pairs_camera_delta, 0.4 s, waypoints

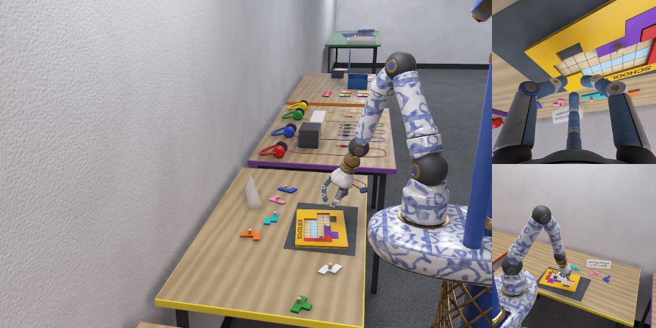R 326 144 1841, -31 81 50, -86 -1 -52, 24, tips 0 -20 146, 18 10 147, -17 10 146. Base. Camera 899, -3 -93 -36

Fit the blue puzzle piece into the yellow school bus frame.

position x=+0 y=+0 z=+0 thumb thumb_x=+0 thumb_y=+0 thumb_z=+0 index index_x=+0 index_y=+0 index_z=-1 middle middle_x=+1 middle_y=+0 middle_z=+0 | base forward=+0 left=-84 turn_left=-0.1
